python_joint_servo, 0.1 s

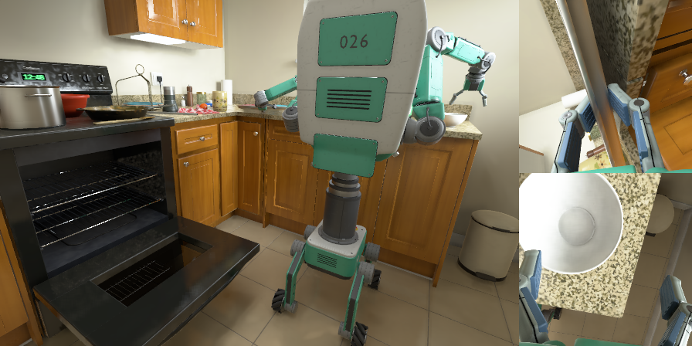R joints 161 -13 -41 96 37 -64 -47, 493 -440 1034, 34 0 -94, 0 -100 0, 116. L joints 125 -3 -84 131 -46 87 -25, 377 668 954, 86 39 -33, -30 -14 -94, 5. Torso joints 97. Base. Camera -1214 -243 1105, 82 48 -32, 51 -86 2
right.servo_j([2.814, -0.226, -0.710, 1.681, 0.650, -1.112, -0.822])
right.gripper.move(0.116)
left.servo_j([2.187, -0.059, -1.469, 2.293, -0.799, 1.521, -0.433])
left.gripper.move(0.005)
torso.move(0.097)
base.move(0.000, 0.000, 0.000)

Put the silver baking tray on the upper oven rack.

right.servo_j([2.815, -0.225, -0.710, 1.682, 0.650, -1.111, -0.823])
left.servo_j([2.207, -0.095, -1.443, 2.326, -0.822, 1.625, -0.494])
left.gripper.move(0.000)
